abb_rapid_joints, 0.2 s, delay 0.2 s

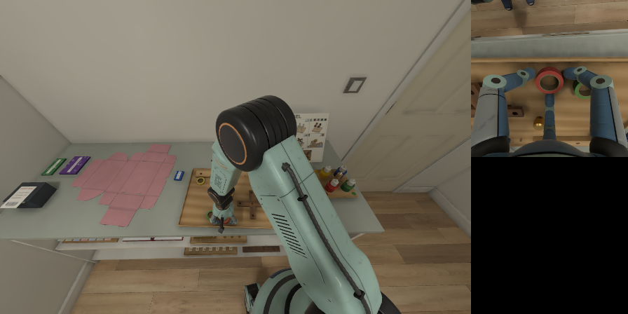R joints -31 41 122 -11 13 -9, 340 213 22, 0 0 -100, 64 77 0, 53, tips 0 -35 146, 30 18 146, -30 18 146. Torso joints 315. Base. Head -8 48. Camera 47 200 766, 67 -9 -74, -13 -99 0
MoveAbsJ [-30.9,41.1,121.7,-10.7,13.2,-9.2], vmax, fine, tool0;
g_MoveTo 53.5;
Set_thumb [0.0,-34.6,146.0];
Set_index [30.0,17.5,146.3];
Set_middle [-30.1,17.7,146.2];
Set_torso [315.1];
Set_base [0.0,0.0,0.0];
Set_head [-7.6,47.6];

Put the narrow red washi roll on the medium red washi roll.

MoveAbsJ [-30.9,41.0,121.8,-10.7,13.1,-9.2], vmax, fine, tool0;
g_MoveTo 45.0;
Set_thumb [0.0,-30.6,146.1];
Set_index [26.0,15.5,146.3];
Set_middle [-27.0,15.7,146.2];
Set_base [0.1,0.0,0.0];
